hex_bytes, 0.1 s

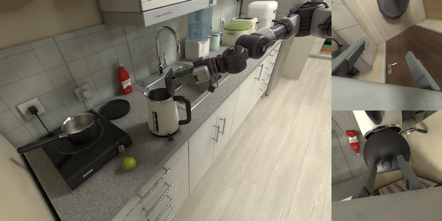R 8 312 612, -91 35 23, -24 1 -97, 51. L 310 94 124, 0 100 0, 7 0 -100, 104. Camera 1495, -6 61 79, 100 9 0

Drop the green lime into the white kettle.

80F86B74C7EB8227F63AA800800800800800800000
